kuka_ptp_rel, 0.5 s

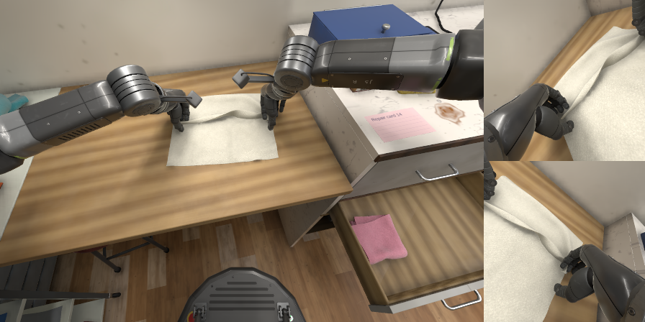R joints 110 27 -110 93 -106 61 -115, 566 -75 829, -17 -3 -98, 97 14 -17, 34, tips 15 22 124, 21 72 126, 4 71 126, -13 72 122, -28 74 109. L joints 83 46 -78 107 47 -71 58, 568 170 819, 3 0 -100, -99 10 -3, 25, tips 15 -27 124, 21 -67 126, 4 -67 126, -13 -67 122, -28 -70 109. Torso joints 191. Base. Head 0 48. Camera 146 1 1260, 55 0 -84, 0 -100 0

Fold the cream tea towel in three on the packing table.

R: GRIP(34.2)
L: PTP_REL {A1 -0.18, A2 -0.59, A3 -0.05, A4 -1.26, A5 -0.12, A6 0.56, A7 -0.47}
L: GRIP(8.2)
L: SET_thumb({thumb_x -0.1, thumb_y -8.9, thumb_z 0.1})
L: SET_index({index_x 0.0, index_y 10.0, index_z 0.1})
L: SET_middle({middle_x 0.0, middle_y 9.8, middle_z 0.9})
L: SET_ring({ring_x 0.0, ring_y 8.6, ring_z 0.1})
L: SET_little({little_x -0.2, little_y 9.0, little_z 0.1})
